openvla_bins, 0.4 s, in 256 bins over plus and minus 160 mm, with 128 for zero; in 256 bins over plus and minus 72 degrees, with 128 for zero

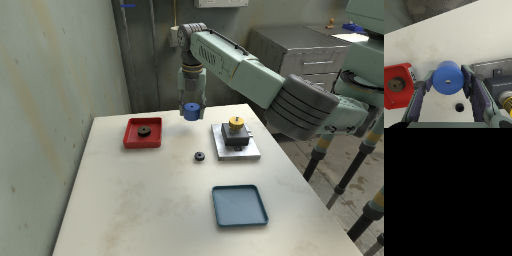R -1 -58 758, -1 80 60, 99 8 -9, 56. Base. Camera 1340, 1 -80 -60

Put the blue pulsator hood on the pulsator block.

159 98 83 128 128 128 111 128 128 128
